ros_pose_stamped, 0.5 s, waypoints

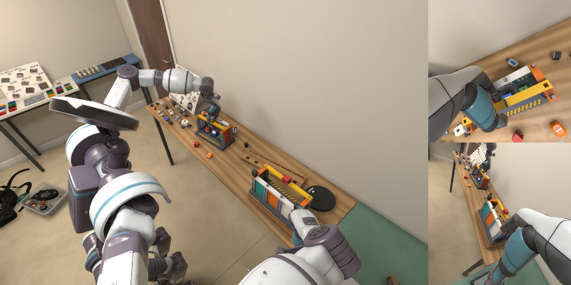R 430 -568 344, 0 0 -100, 71 70 0, 119, tips 21 -14 152, 30 130 154, 6 130 154. L 734 310 165, -50 -6 -86, -83 -24 50, 19, tips 21 -31 153, 22 -86 155, 8 -54 93. Camera 105 -689 1065, 39 62 -68, 78 -61 -11
right_pose: {position: {x: 0.4303, y: -0.5680, z: 0.3438}, orientation: {x: 0.384, y: 0.923, z: 0.000, w: 0.001}}
right_gripper: {position: 0.1190}
right_thumb: {thumb_x: 0.0214, thumb_y: -0.0137, thumb_z: 0.1519}
right_index: {index_x: 0.0299, index_y: 0.1297, index_z: 0.1536}
right_middle: {middle_x: 0.0058, middle_y: 0.1303, middle_z: 0.1545}
left_pose: {position: {x: 0.7335, y: 0.3099, z: 0.1645}, orientation: {x: 0.766, y: -0.587, z: -0.189, w: 0.182}}
left_gripper: {position: 0.0190}
left_thumb: {thumb_x: 0.0214, thumb_y: -0.0306, thumb_z: 0.1532}
left_index: {index_x: 0.0224, index_y: -0.0857, index_z: 0.1550}
left_middle: {middle_x: 0.0084, middle_y: -0.0542, middle_z: 0.0927}

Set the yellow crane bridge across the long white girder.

right_pose: {position: {x: 0.4303, y: -0.5681, z: 0.3438}, orientation: {x: 0.384, y: 0.923, z: 0.000, w: 0.001}}
right_thumb: {thumb_x: 0.0212, thumb_y: -0.0135, thumb_z: 0.1519}
right_index: {index_x: 0.0300, index_y: 0.1295, index_z: 0.1536}
right_middle: {middle_x: 0.0057, middle_y: 0.1302, middle_z: 0.1545}
left_pose: {position: {x: 0.7335, y: 0.3098, z: 0.1705}, orientation: {x: 0.766, y: -0.587, z: -0.188, w: 0.180}}
left_thumb: {thumb_x: 0.0216, thumb_y: -0.0307, thumb_z: 0.1532}
left_index: {index_x: 0.0223, index_y: -0.0853, index_z: 0.1549}
left_middle: {middle_x: 0.0083, middle_y: -0.0544, middle_z: 0.0929}
